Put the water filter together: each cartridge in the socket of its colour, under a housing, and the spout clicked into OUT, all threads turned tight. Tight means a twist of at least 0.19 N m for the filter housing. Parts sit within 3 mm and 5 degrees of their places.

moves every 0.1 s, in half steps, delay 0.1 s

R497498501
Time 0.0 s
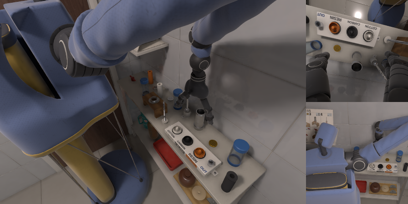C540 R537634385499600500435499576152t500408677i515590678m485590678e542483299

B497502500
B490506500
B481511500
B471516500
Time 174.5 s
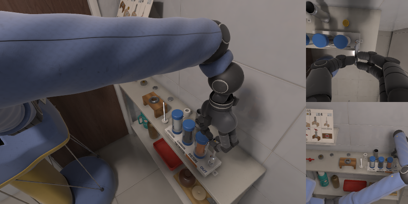C540 R541617330506600505553501415002t500485659i515510660m485510661e439508273

R499496502
hold
R497498501
R496504500
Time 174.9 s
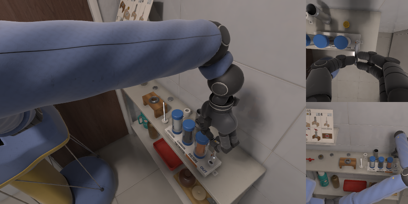C540 R541617330507600507553502415002t500485659i515510660m485510661e438509272

R496510500498500499500
R497512501
R497514501
R497514501
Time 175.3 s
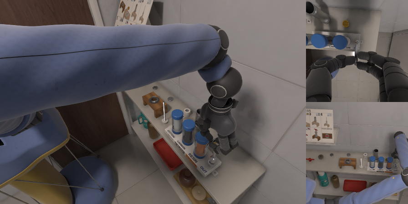C540 R541620330507600506553501415002t500485659i515510660m485510661e439510272

R498510499
R497502501
hold
hold
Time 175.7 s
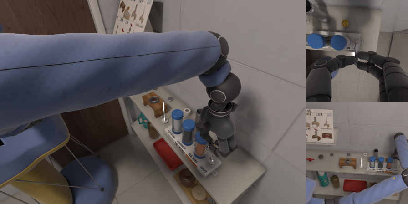C540 R541623330507600506553501415002t500485659i515510660m485510661e440511271

hold
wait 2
R496500498t500516489i500489494m500487493
R496504498t500523483i500483490m500481488
R497508501t500524482i500482489m500480487
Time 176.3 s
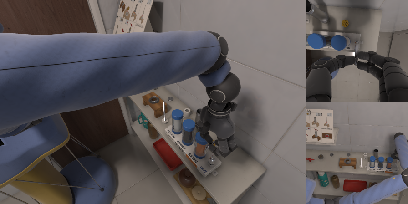C540 R541623330507600506553501415002t500485659i515510660m485510661e440511271

R497514501i500481489
R497520501
R500526500t500524483i500480488m500479487
R500530500
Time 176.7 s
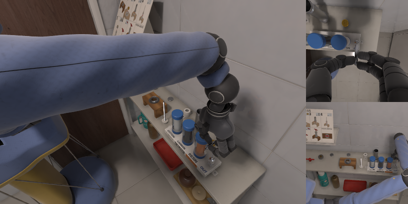C540 R541623330508600506553501415002t500485659i515510660m485510660e440512271

R501530498
R501532498
hold
hold
R502520501
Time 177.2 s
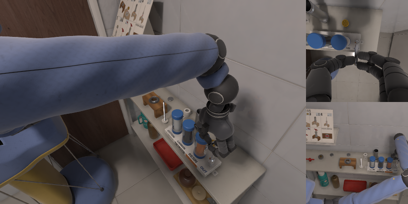C540 R541624330508599506553501415003t500485658i515510659m485510660e440513270

R502508501
R500498500
R500490500
R499490502
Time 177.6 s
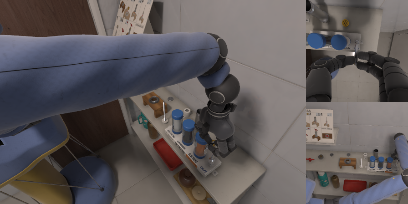C540 R541623330507600506553502415002t500485659i515509660m485509661e440512271

hold
Rt500526481i500490495m500477485
hold
Rt500520486i500494496m500481489
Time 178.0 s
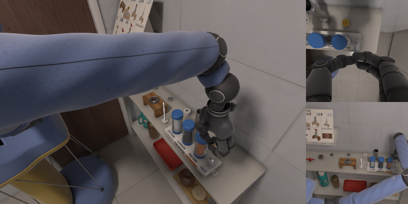C540 R541623330507600506553501415000t500486660i515497655m485510662e440511271

R501496498t500507496i500498498m500493497
R501498498t500499500i500501499m500500499
R500500500500500500500t500497499i500502499m500502499
Rt500496499i500503499m500504499
R500498500t500494499i500509501m500507500
Rt500488499i500521503m500513499
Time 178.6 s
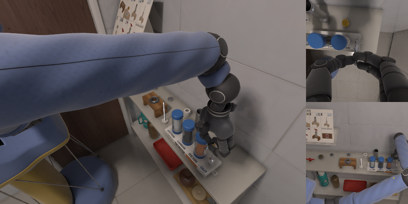C540 R541623330507600506553501415000t500484660i515499655m485511661e440511271

Rt500484499i500524504m500518499
Rt500489499i500523504
hold
R495490502i500508502
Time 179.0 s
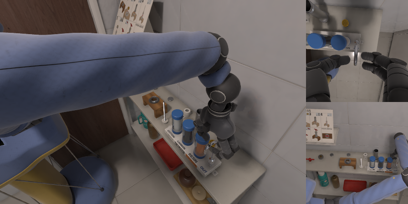C540 R541623330507600506553501415033t500469659i515522658m485527660e440511271

R487462502i500504501m500501500
R477428505
R453408511
R432406516e451468489
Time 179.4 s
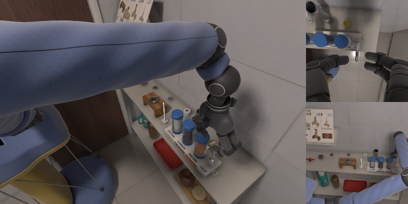C540 R539616330507600506553501415040t500468658i515530660m485531660e436507272

R429422518e453476486
R438442514
R461470508
hold
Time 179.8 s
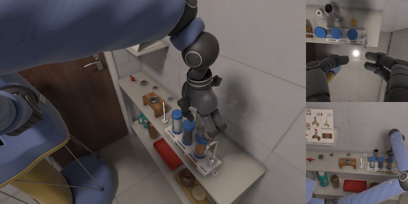C540 R526599334508600506553501415040t500468659i515530660m485531660e425500269

hold
hold
hold
hold
